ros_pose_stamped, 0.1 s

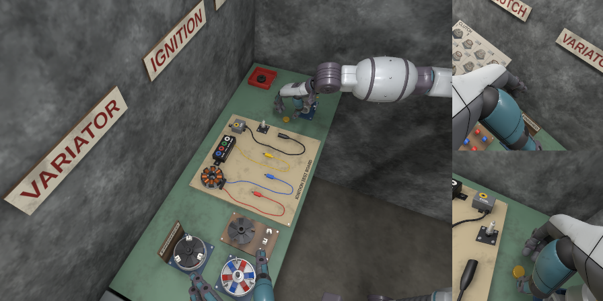R 503 -697 58, 1 1 -100, 85 -53 0, 41, tips 22 27 153, 34 89 154, 9 89 154. L 597 5 315, 47 -75 -47, -86 -52 -3, 119, tips 21 13 152, 30 -130 154, 6 -130 154. Base. Camera 537 133 921, 17 -56 -81, -98 -20 -7
right_pose: {position: {x: 0.5027, y: -0.6973, z: 0.0581}, orientation: {x: -0.874, y: -0.486, z: -0.004, w: 0.002}}
right_gripper: {position: 0.0409}
right_thumb: {thumb_x: 0.0216, thumb_y: 0.0274, thumb_z: 0.1535}
right_index: {index_x: 0.0336, index_y: 0.0889, index_z: 0.1543}
right_middle: {middle_x: 0.0089, middle_y: 0.0885, middle_z: 0.1545}
left_pose: {position: {x: 0.5972, y: 0.0055, z: 0.3148}, orientation: {x: 0.742, y: -0.427, z: 0.456, w: 0.244}}
left_gripper: {position: 0.1190}
left_thumb: {thumb_x: 0.0214, thumb_y: 0.0135, thumb_z: 0.1519}
left_index: {index_x: 0.0299, index_y: -0.1296, index_z: 0.1536}
left_middle: {middle_x: 0.0058, middle_y: -0.1301, middle_z: 0.1545}
base: {forward: 0.0000, left: 0.0000, turn_left: 0.000}

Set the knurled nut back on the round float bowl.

right_pose: {position: {x: 0.5027, y: -0.6973, z: 0.0351}, orientation: {x: -0.874, y: -0.486, z: -0.005, w: 0.001}}
right_gripper: {position: 0.0383}
right_thumb: {thumb_x: 0.0216, thumb_y: 0.0304, thumb_z: 0.1535}
right_index: {index_x: 0.0336, index_y: 0.0879, index_z: 0.1543}
right_middle: {middle_x: 0.0089, middle_y: 0.0865, middle_z: 0.1545}
left_pose: {position: {x: 0.5972, y: 0.0052, z: 0.3151}, orientation: {x: 0.742, y: -0.427, z: 0.456, w: 0.244}}
base: {forward: 0.0000, left: -0.0001, turn_left: 0.000}
